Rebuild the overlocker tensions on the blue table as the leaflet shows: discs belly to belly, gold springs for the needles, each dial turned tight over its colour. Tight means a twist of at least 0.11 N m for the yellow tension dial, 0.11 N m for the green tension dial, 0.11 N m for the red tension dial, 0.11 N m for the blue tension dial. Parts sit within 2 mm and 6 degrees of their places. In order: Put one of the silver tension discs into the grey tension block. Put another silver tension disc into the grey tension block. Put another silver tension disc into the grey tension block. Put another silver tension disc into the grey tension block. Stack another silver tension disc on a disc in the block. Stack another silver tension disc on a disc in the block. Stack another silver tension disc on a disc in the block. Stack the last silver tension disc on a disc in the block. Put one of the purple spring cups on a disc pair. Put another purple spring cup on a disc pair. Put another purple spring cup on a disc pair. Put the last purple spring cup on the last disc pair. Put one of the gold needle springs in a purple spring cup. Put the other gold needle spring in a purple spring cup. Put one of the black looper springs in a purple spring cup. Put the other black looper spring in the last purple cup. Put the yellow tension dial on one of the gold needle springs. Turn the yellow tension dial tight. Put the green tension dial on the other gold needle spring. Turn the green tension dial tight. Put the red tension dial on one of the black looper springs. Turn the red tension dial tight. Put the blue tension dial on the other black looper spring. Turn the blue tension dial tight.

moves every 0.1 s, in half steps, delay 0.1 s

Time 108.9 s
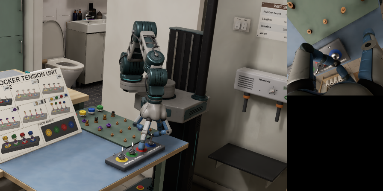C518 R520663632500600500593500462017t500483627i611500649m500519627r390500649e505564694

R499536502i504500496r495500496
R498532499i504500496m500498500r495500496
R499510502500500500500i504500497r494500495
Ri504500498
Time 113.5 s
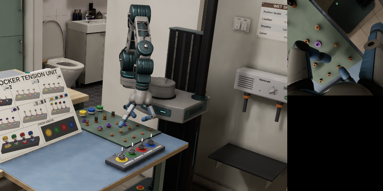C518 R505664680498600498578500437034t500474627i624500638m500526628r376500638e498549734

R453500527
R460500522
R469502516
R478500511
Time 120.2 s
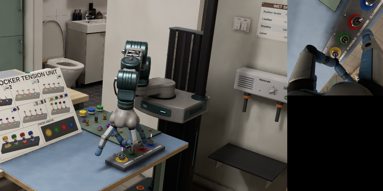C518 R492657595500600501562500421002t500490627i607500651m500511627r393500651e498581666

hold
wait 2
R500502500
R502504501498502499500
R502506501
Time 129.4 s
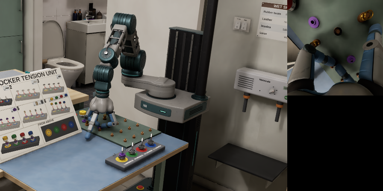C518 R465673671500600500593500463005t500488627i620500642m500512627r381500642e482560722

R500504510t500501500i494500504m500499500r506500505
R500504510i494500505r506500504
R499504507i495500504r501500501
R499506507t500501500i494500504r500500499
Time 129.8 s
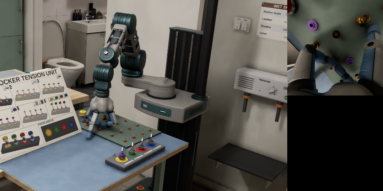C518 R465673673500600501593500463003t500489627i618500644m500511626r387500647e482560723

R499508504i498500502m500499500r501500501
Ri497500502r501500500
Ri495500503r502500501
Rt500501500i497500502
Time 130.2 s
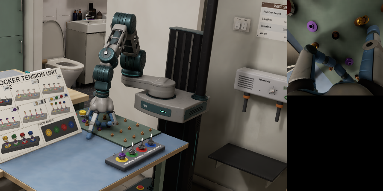C518 R465673673501600502593500463001t500490627i618500644m500510626r387500647e482560723

Ri494500504
Ri495500504
Rm500499500
hold
R500500500500500500500i494500505
hold
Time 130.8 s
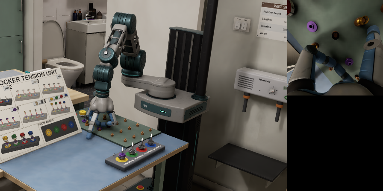C518 R465673673501600503593500463000t500490627i617500645m500509626r387500646e482560722

Rt500501500i496500503
Ri500500499
Ri501500499m500499500
Rt500499500m500501500r501500501
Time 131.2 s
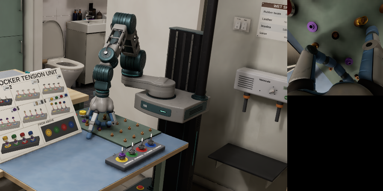C518 R465673673501600502593500463000t500491627i617500644m500509626r387500647e482560722

Rt500495501m500505501r499500499
Rt500489501i504500497m500512501r495500496
Rt500487501i505500496m500514501
Rr492500494
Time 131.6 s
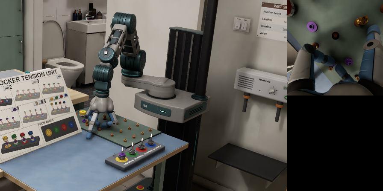C518 R465673673501600502593500463018t500481628i620500641m500518627r384500644e482560723

Rt500495500i504500496
Rm500502500r495500496
Ri502500498r496500497
R500496500
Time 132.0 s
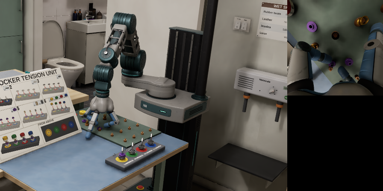C518 R465673673501600502593500463028t500476628i624500638m500524627r377500639e482560723

R500486500
R500476500500504500500
R500470500500512500500
R500470500500520500500
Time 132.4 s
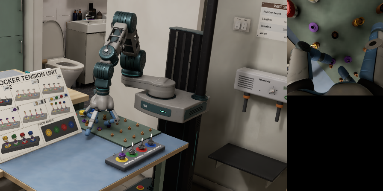C518 R465669673501600502592500460028t500476628i624500638m500524627r376500638e483558725

R498476499500524500500
R498482499500524500500
R500488497500518500500
R500492500500512500500
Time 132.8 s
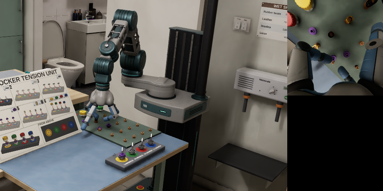C518 R465665673501600501584500446028t500476628i624500638m500524627r375500638e483556727

hold
R500500500
hold
hold
hold
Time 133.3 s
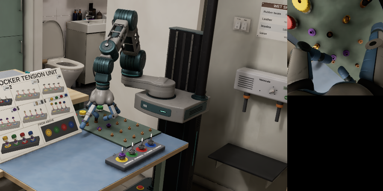C518 R465665673501600501583500444028t500476628i624500638m500524627r375500638e483556727

R498498496500488500500t500501499m500499499
R496498492500474500500t500504497i496500503m500495496r502500502
R496500492500468500500t500502499i499500501m500498499r501500501
R495500493500468500500t500504497i495500504m500494496r503500503
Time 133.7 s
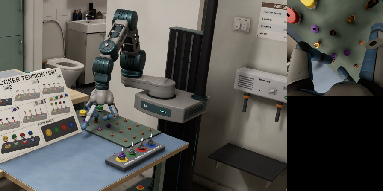C518 R465664672501600501590500456023t500479626i622500640m500521625r377500639e483556726

R495498493500472500500t500499502i502500498m500501502r499500499
R498498493500478500500t500502499i499500501m500497498r501500501
R501500496500488500500t500499502i503500497m500502503r498500498
Rt500502499i498500502m500497499r501500501
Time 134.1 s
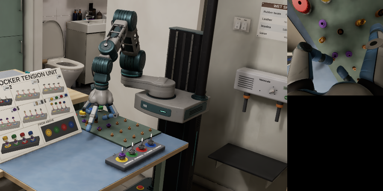C518 R464664670501600502596500471020t500480626i622500640m500519625r377500639e482557725

Rt500499502i502500498m500501503r499500499
Rm500501502
Ri502500498m500502502
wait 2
R500508500
R500516500
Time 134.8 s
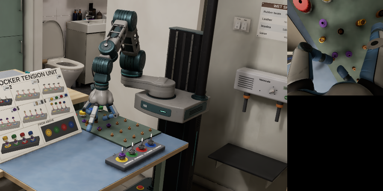C518 R464664670501600501596500471022t500479628i624500638m500520627r376500639e482557725

R498526499
R498532499500498500500
R499534502
R499528502500500500500
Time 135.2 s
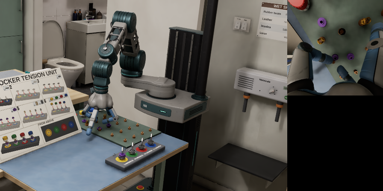C518 R464670670501600502596500472022t500479628i624500638m500520627r376500639e481559721

R500520500
R500514500
R500508500
hold
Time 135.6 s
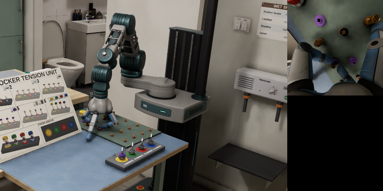C518 R464674670501600502596500472022t500479628i624500638m500520627r376500639e481561720

hold
Rt500505500m500495500
hold
Rt500505500m500495500
Rt500505500m500495500
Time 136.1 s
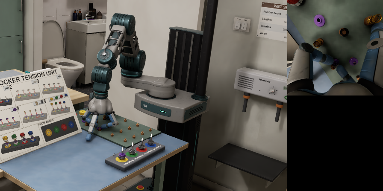C518 R464674670501600502596500472014t500484628i624500638m500516628r376500639e481561720

Rt500505500m500495500
Rt500505500m500495500
Rt500505500m500495500
Rt500501500m500499500
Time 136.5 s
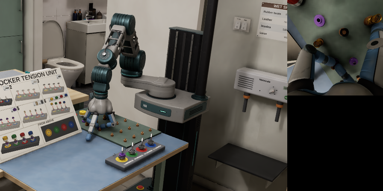C518 R464674670501600502596500472003t500489628i624500638m500511628r376500639e481561720

Rt500501498i499500502m500498498r501500501
Ri496500503m500498497r504500504
R500500500t500502498i494500505m500497497r506500505
R500494500t500502499i493500506m500497498r506500505
